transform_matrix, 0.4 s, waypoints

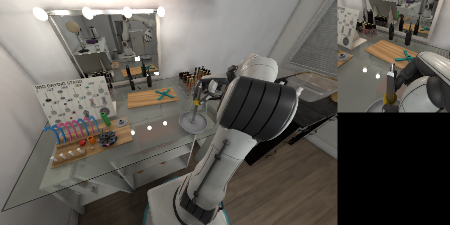R 465 -223 222, -11 49 -87, 98 21 -1, 13, tips 22 42 176, 25 88 178, 9 65 89, -14 61 79, -31 59 72. Base. Camera 18 127 632, 68 -25 -69, -34 -94 0
matrix: -0.173 0.979 -0.112 0.465 0.848 0.206 0.489 -0.223 0.501 -0.010 -0.865 0.222; gripper: 0.013; thumb: 0.022 0.042 0.176; index: 0.025 0.088 0.178; middle: 0.009 0.065 0.089; ring: -0.014 0.061 0.079; little: -0.031 0.059 0.072
base: 0.000 0.000 0.000

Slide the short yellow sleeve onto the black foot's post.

matrix: -0.173 0.979 -0.108 0.466 0.851 0.203 0.484 -0.224 0.496 -0.008 -0.869 0.137; gripper: 0.000; thumb: 0.027 0.072 0.166; index: 0.027 0.060 0.167; middle: 0.009 0.064 0.090; ring: -0.014 0.062 0.079
base: 0.000 0.000 -0.001
